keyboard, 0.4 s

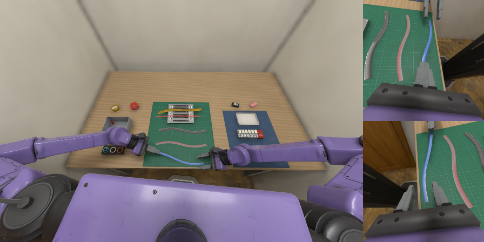R 97 641 128, -74 67 -2, -3 0 100, 45. L -131 628 180, 72 68 -14, -18 0 -98, 0. Base. Head 5 60. Camera 682, 0 86 50, 100 0 0

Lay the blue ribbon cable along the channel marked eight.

R> a15 f14 s1 x31 L> z3
